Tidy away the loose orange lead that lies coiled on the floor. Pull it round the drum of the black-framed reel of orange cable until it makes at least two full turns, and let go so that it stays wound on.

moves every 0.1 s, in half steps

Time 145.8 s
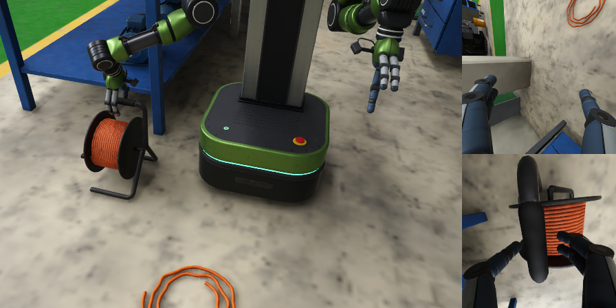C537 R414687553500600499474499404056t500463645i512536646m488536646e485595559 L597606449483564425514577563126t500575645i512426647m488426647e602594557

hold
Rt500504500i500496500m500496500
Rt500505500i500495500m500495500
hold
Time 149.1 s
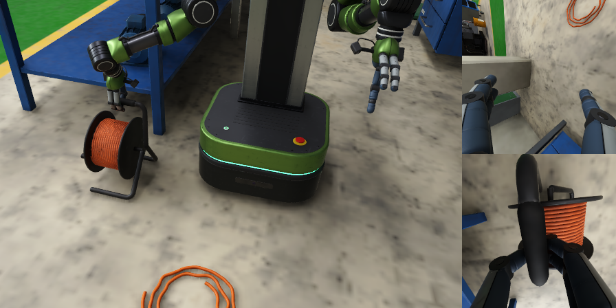C537 R414687553500600498474499404000t500497643i512500645m488500645e485595559 L597606449483564425514577563126t500575645i512426647m488426647e602594557

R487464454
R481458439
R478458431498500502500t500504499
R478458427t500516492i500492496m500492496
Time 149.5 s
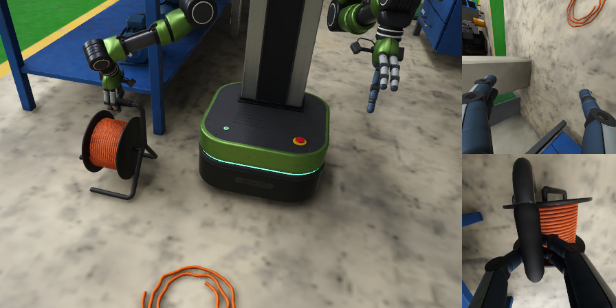C537 R413683545500600498474498403000t500488646i512503646m488503646e483595558 L597606449483564425515577563126t500575645i512426647m488426647e602594557

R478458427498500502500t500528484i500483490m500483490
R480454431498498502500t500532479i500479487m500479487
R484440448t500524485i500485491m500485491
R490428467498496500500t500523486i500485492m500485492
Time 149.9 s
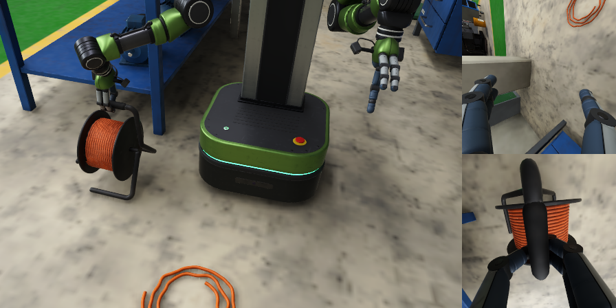C537 R410678535499600497475496403000t500495643i512499643m488499643e480595555 L597606449483564425515577563126t500575645i512426647m488426647e602594557

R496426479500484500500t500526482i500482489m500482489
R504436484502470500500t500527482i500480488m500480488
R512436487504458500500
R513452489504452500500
